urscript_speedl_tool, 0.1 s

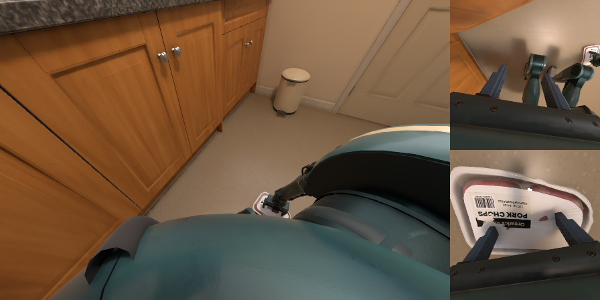R 279 882 312, 1 100 1, 90 -1 -43, 98. L -355 126 34, 0 100 1, 88 -1 48, 59. Base. Head -29 49. Camera 933, 0 75 66, 100 0 0

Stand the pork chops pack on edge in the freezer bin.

speedl(in_tool([-0.006, 0.006, 0.000, -0.04, -0.04, 0.60]), a=5) # right
rq_move(25) # right
speedl(in_tool([0.000, 0.000, 0.000, 0.00, 0.00, 0.00]), a=5) # left
rq_move(117) # left
set_base([0.000, 0.000, 0.00])
set_head([0.00, 0.00])
